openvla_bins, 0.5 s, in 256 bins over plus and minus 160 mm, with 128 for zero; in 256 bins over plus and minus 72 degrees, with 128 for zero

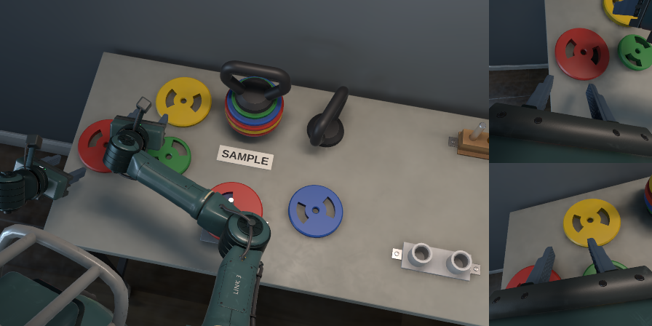R -215 -105 1414, 14 -42 90, 98 18 -7, 56. L -390 8 1366, 29 -22 93, 89 42 -18, 56. Base. Camera 1335, 1 -39 -92

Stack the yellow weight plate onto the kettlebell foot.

128 128 128 128 128 128 129 128 128 128 128 128 128 129 189 93 128
